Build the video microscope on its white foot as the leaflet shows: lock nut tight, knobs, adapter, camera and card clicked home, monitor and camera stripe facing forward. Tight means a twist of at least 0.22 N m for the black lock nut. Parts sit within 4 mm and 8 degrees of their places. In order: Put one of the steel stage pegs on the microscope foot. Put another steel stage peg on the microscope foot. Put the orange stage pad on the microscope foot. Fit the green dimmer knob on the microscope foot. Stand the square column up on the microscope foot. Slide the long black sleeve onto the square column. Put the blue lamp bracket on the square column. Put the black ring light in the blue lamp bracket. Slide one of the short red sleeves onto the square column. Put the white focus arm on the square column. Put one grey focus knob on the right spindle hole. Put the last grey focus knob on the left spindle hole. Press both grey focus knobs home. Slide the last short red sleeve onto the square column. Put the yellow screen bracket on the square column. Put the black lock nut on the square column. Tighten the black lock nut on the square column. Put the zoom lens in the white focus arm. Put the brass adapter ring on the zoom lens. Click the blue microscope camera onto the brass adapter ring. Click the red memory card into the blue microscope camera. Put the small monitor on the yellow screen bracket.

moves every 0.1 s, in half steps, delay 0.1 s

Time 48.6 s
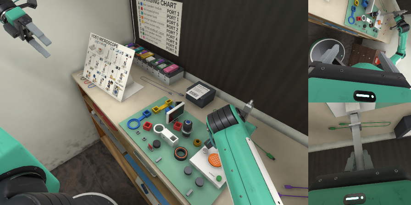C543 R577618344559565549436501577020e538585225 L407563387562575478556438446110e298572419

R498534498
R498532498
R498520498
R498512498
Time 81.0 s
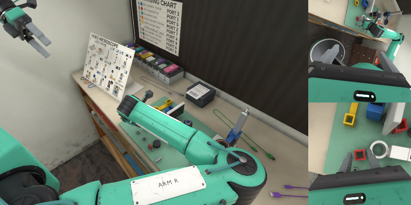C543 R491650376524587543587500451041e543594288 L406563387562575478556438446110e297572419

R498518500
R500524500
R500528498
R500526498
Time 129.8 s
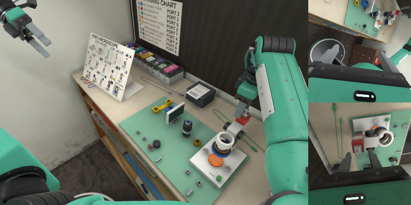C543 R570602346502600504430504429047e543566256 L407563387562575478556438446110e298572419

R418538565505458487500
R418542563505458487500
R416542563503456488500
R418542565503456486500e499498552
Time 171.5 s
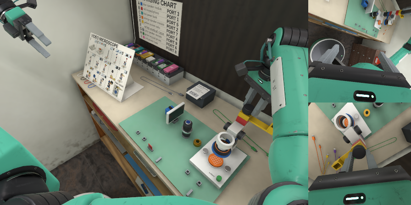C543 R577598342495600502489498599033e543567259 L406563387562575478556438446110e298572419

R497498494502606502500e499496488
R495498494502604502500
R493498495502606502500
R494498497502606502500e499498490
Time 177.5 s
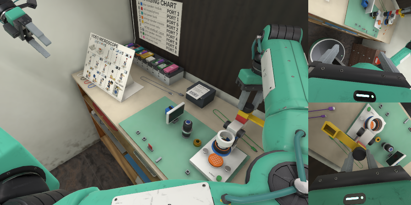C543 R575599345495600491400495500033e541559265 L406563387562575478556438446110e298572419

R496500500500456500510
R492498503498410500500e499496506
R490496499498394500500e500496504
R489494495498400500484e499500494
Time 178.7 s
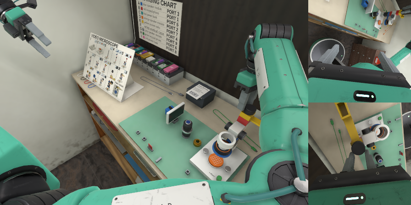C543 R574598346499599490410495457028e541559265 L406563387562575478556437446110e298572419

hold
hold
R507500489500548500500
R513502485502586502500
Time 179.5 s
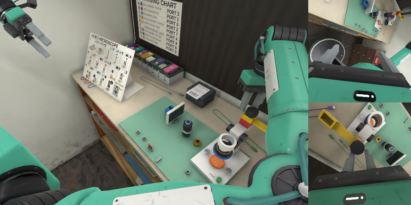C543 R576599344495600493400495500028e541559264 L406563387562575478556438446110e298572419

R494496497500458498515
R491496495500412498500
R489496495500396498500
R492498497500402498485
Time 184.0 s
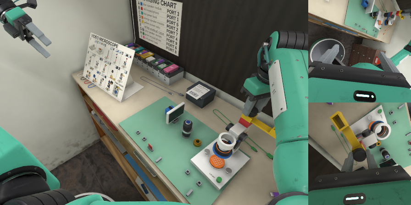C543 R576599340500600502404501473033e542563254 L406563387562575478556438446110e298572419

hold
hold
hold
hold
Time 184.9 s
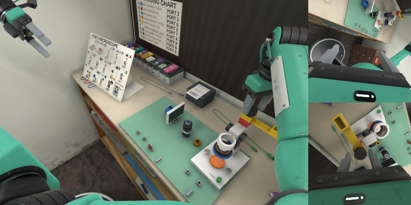C543 R576595340500600502403501474048e542562254 L407563387562575478556438446110e298572419

R465460516500490500500e496482519
R447502528498484500500
R431546535498482500504
R427570538500482500500
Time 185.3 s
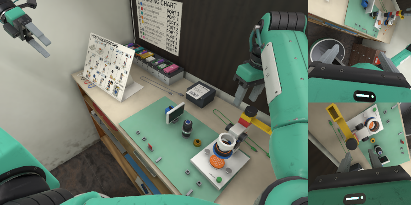C543 R567591345500600501406500465049e541558257 L406563387562575478556438446110e298572419

R431574535500482500500
R429576537500482500500
R429574537500482500500
R429574535500480502500
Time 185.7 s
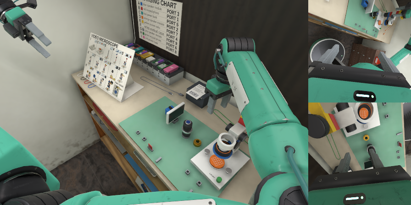C543 R552608353500600501412501453052e542562260 L406563387562575478556438446110e298572419

R431574535500480502500e502508538
R437574533500482500500
R449566527500486500500
R462558518500488502500
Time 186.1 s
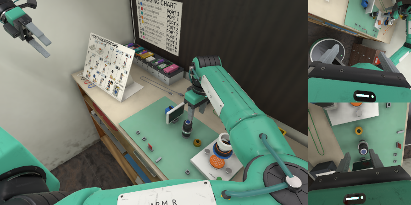C543 R538625361500600500419500441052e543565267 L406563387562575478556438446110e298572419

R477544510500490502500
R488524503
hold
hold
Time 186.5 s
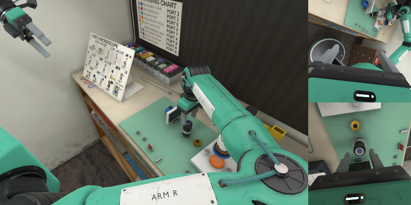C543 R534633364499600500423499436052e543568272 L406563387562575478556438446110e298572419

hold
R500506498
R502516500502500498500
R500530498
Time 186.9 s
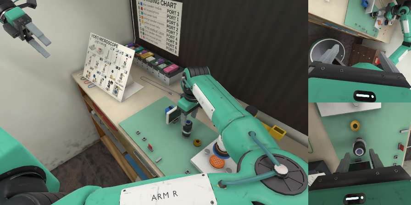C543 R534634364499600500423500436052e543568271 L406563387562575478556438446110e298572419

R498536498
R500532498
R500522498
R498512498500500500500
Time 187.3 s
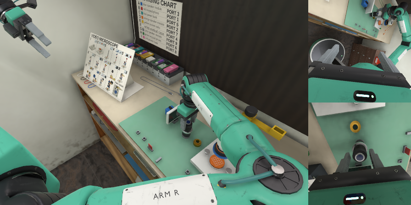C543 R535642364500600500423500436052e544571272 L406563387562575478556438446110e298572419

R498504498500500500460
R498500500500500500460
R500498500500500500460
R500498498500500500463
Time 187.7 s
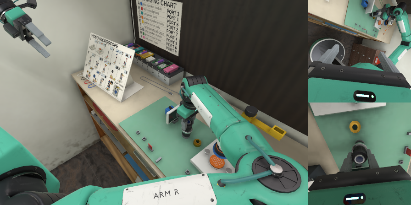C543 R534643364500600500423500436037e544572272 L406563387562575478556438446110e298572419

hold
hold
R498496498
R498482498
R498464498e496482502
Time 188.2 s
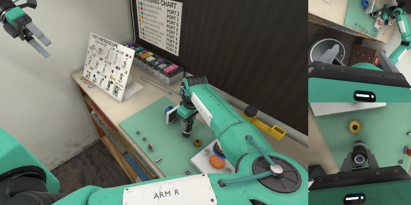C543 R534643364500600500423500436037e544572272 L406563387562575478556438446110e298572419

R500442496502500500500
R501422492504502502500
R510404479506502503500
R522394464506502503500
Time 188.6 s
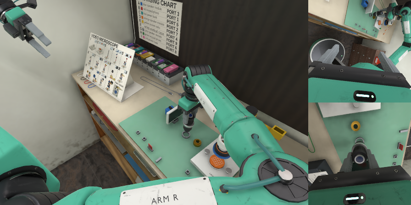C543 R535629362499600502422501437037e543568269 L406563387562575478556438446110e298572419

R533400446506502503500
R541410433506502503500e495492432
R547420425507504505500
R550424419507504505500
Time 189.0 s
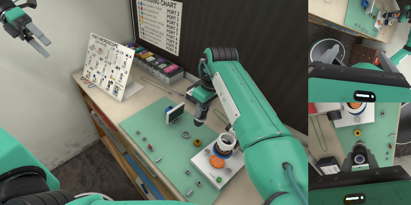C543 R543608350496600508421502438037e543565255 L406563387562575478556438446110e298572419

R550428419506502503500
R550432421506502503500
R547454427506502503500
R538484438504502502500
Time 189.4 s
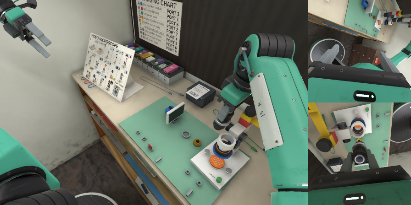C543 R554593332493599514420502440037e541569240 L406563387562575478556438446110e298572419

R524508461502502502500
R508522483502502502500
R502518496
hold
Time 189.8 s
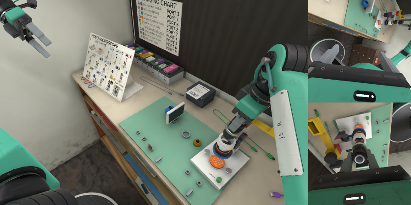C543 R559596325491598516419503441037e540574233 L407563387562575478556438446110e298572419

hold
hold
R496496498
R496500498
R498518500
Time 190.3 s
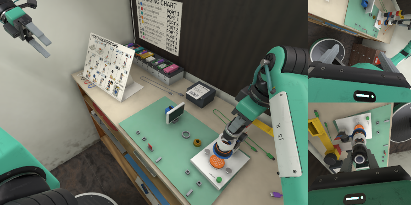C543 R559596325492598516419503441037e539574232 L407563387562575478556438446110e298572419

R498536500
R498528498
R498512498
R500502498502500498500
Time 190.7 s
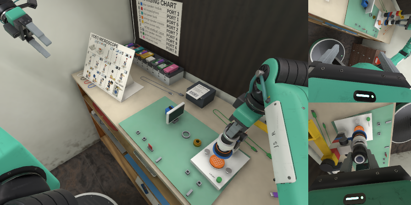C543 R559603325492598516419503441037e539576231 L407563387562575478556438446110e298572419

R500500496500500498500
R496500498493500495500
R494502503485500489500e504476524
R493504507480500486500
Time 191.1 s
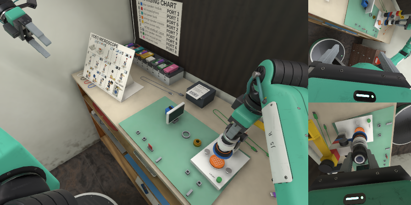C543 R559604325495599513419503441037e539576231 L407563387562575478556438446110e298572419

R491504507482502486500
R492512505
R496518502498500498500
R498518500
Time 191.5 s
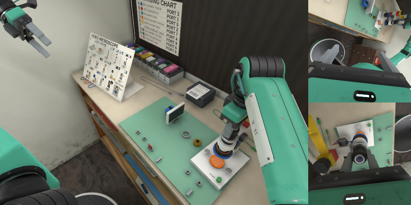C543 R558606327502600503419503441037e540572236 L406563387562575478556438446110e298572419

R498512500
R496506500
R496502498
hold
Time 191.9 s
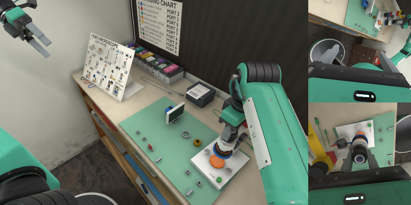C543 R558610327502600503419503441037e540573236 L406563387562575478556438446110e298572419

hold
R498500498500500500515
hold
hold
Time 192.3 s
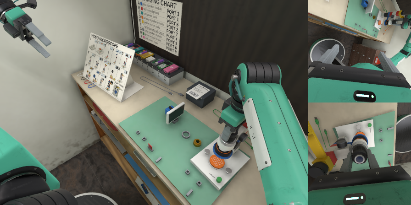C543 R558610327502600503419503441049e540573236 L406563387562575478556438446110e298572419

hold
R498496500
R498494500
R498492498
R498480498
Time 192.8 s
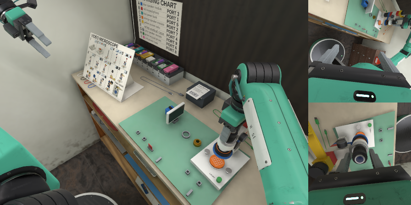C543 R558610327502600503419503441052e540573236 L406563387562575478556438446110e298572419

R496466498
R496462498
R494466501500498498500
R482480522497490494500
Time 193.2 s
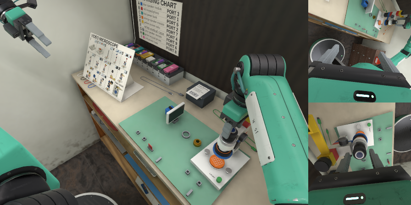C543 R558604327502600503419503441052e540572237 L406563387562575478556438446110e298572419

R469500549495480492496
R459528573493470489500e508470563
R452556581492464485500e508474574
R455576575492464485500e508488574
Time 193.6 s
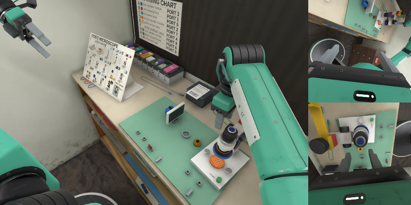C543 R552604337508600500429506430048e542567246 L406563387562575478556438446110e298572419

R464592560491464487500e507500570
R478608540491464487500e506510560
R490616521491464487500
R497612506489466487500
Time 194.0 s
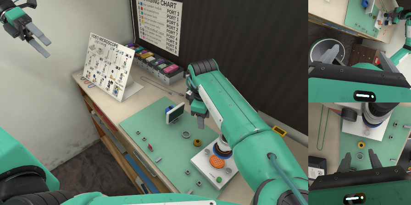C543 R545625351519598496452506413048e543566260 L406563387562575478556438446110e298572419

R502602498489470489500
R502582496491474491500
R500560496493482493500
R498530498498490496500
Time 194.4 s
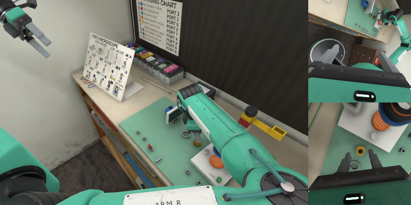C543 R545647352529596493474501404048e545572266 L406563387562575478556438446110e298572419

hold
hold
hold
R500498498
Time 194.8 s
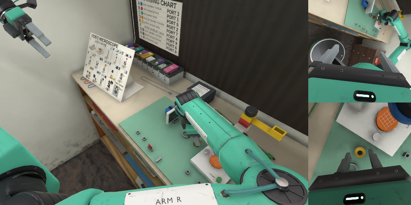C543 R545651352530595493478500402048e545574267 L406563387562575478556438446110e298572419

R502498498
hold
hold
hold
R500508498e499496508
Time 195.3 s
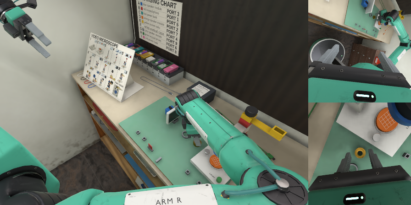C543 R546651352530595493478500402048e545574267 L406563387562575478556438446110e298572419

R498516500
R498518500
R498518498
R498518498
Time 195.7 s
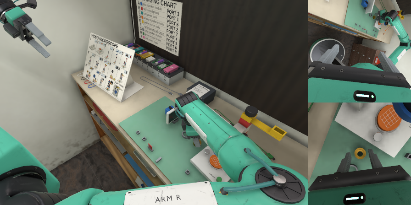C543 R546654352530595493478500402048e545574268 L406563387562575478556438446110e298572419

R498516498
R498510498
R500506498500500502460
R500502498500500502460
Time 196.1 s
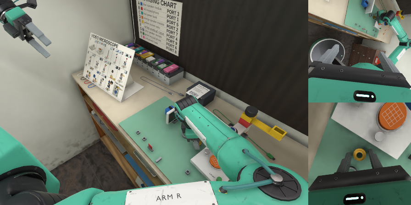C543 R545658352530595493478500402048e545575269 L406563387562575478556438446110e298572419

R498498498500500500460
R498498500500500500490
R498498500500500500490
R498498498500500500490
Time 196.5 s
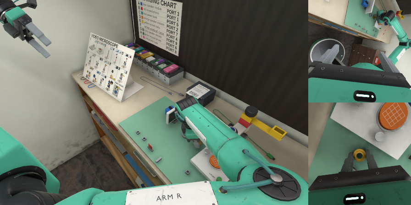C543 R546659352530595493478500402033e545576269 L406563387562575478556438446110e298572419

R498496498
R500492498
R500482498
R498458498500496500500
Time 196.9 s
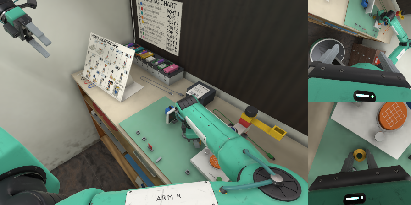C543 R546658352530595493478500403033e545576269 L406563387562575478556438446110e298572419

R498432500500490500500
R498408500502486500500e496470478
R498390500502484500500e494462479
R498384500500482498500e492464485
